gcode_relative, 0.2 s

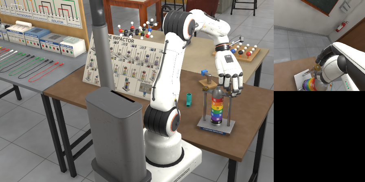R 522 -23 230, 0 1 -100, -55 -83 0, 29, tips 21 41 176, 33 93 178, 9 91 177, -14 57 88, -30 56 79. Base. Camera -704 -715 1083, 57 63 -52, 71 -70 -7

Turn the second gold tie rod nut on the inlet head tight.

G91 G1 X0.0 Y0.0 Z0.0 A-0.2 B0.0 C20.6 S30.1
M100 (ring) 0.1 0.0 2.6
M100 (little) 0.0 -0.3 1.0
